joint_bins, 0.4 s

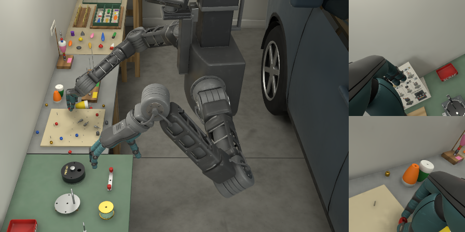R joints 52 47 -76 89 25 -80 123, 601 -326 47, 22 10 -97, 40 -92 0, 2, tips 15 34 125, 16 58 126, 6 44 70, -10 40 62. L joints -10 85 60 104 90 -104 10, 382 529 552, 0 0 -100, -100 0 0, 96, tips 15 12 123, 21 -106 124, 4 -106 125, -13 -107 122. Torso joints 456. Base. Camera 375 1339 1389, -14 -75 -65, -99 15 4

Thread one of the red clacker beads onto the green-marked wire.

121 183 132 198 137 115 138 0 128 128 128 128 128 128 128 128 128 128 128 128 128 128 128 128 128 128 128 255 128 128 128 128 128 128 128 128 128 128 128 128 129 128 128 128
